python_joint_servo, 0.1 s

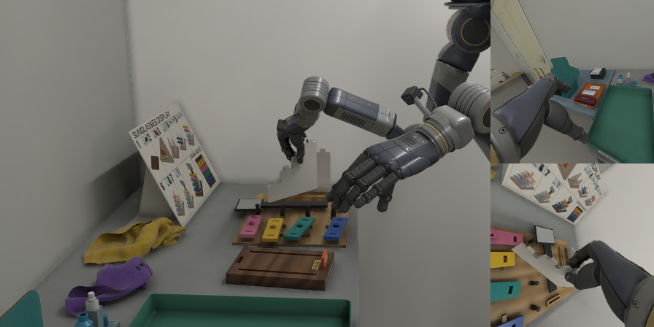R joints 15 25 -10 90 -38 -98 34, 475 -392 980, -26 -24 -94, 56 -83 5, 2, tips 15 37 124, 23 54 125, 7 54 125, -10 43 56, -22 42 51. L joints 14 17 17 117 14 -75 7, 512 351 1100, 46 -15 -87, -80 -49 -34, 96, tips 15 12 123, 21 -106 124, 4 -106 125, -13 -107 122, -28 -104 102. Torso joints 692. Base. Camera 791 1337 1438, -10 -96 -26, -99 11 -4
right.servo_j([0.258, 0.440, -0.176, 1.562, -0.670, -1.706, 0.586])
right.gripper.move(0.002)
right.move_thumb(0.015, 0.037, 0.124)
right.move_index(0.023, 0.054, 0.125)
right.move_middle(0.007, 0.054, 0.125)
right.move_ring(-0.010, 0.043, 0.056)
right.move_little(-0.022, 0.042, 0.051)
left.servo_j([0.246, 0.291, 0.289, 2.040, 0.244, -1.311, 0.117])
left.gripper.move(0.096)
left.move_thumb(0.015, 0.012, 0.123)
left.move_index(0.021, -0.106, 0.124)
left.move_middle(0.004, -0.106, 0.125)
left.move_ring(-0.013, -0.107, 0.122)
left.move_little(-0.028, -0.104, 0.102)
torso.move(0.692)
base.move(0.000, 0.000, 0.000)

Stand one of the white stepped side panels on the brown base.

right.servo_j([0.229, 0.404, -0.210, 1.617, -0.629, -1.658, 0.507])
right.gripper.move(0.000)
right.move_thumb(0.016, 0.054, 0.118)
right.move_index(0.022, 0.046, 0.122)
right.move_middle(0.006, 0.046, 0.121)
right.move_ring(-0.010, 0.043, 0.055)
right.move_little(-0.021, 0.041, 0.051)
